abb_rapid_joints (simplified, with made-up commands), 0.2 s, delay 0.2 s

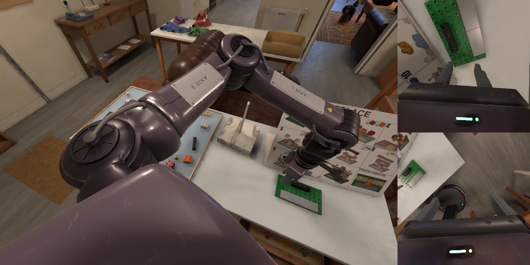R joints -22 141 32 102 -76 43 138, 472 -304 352, 3 -1 -100, -9 -100 1, 110. L joints 96 18 -115 84 -68 8 70, 516 75 65, 0 0 -100, -100 -6 0, 46. Torso joints 768. Base. Head 54 50. Camera 102 61 634, 37 51 -77, 81 -59 0
T_ROB_R: MoveAbsJ [-22.3,141.3,32.5,101.6,-76.2,43.0,138.0], v10, fine, tool0;
T_ROB_R: g_MoveTo 110.0;
T_ROB_L: MoveAbsJ [96.5,17.8,-114.9,83.8,-67.6,8.1,70.0], v10, fine, tool0;
T_ROB_L: g_MoveTo 46.5;
Set_torso [768.5];
Set_base [0.0,0.0,0.0];
Set_head [53.9,50.5];

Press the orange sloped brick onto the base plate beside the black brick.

T_ROB_R: MoveAbsJ [-22.2,141.4,32.5,101.5,-76.3,43.1,137.9], v10, fine, tool0;
T_ROB_L: MoveAbsJ [100.0,25.4,-118.5,94.6,-65.4,7.0,54.3], v300, fine, tool0;
Set_base [0.2,-0.1,0.0];
Set_head [53.9,50.4];
